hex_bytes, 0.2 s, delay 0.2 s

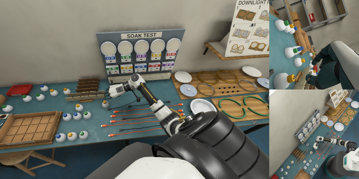R -176 592 428, -68 71 18, -63 -45 -63, 14, tips 15 26 125, 15 67 125, 7 43 74, -10 40 66, -21 39 60. Base. Head -36 50. Camera 717, 0 77 64, 100 0 0

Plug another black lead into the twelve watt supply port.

82E80882778E7B864FDBE800800800800800800800800800800800800800800800800800800800800
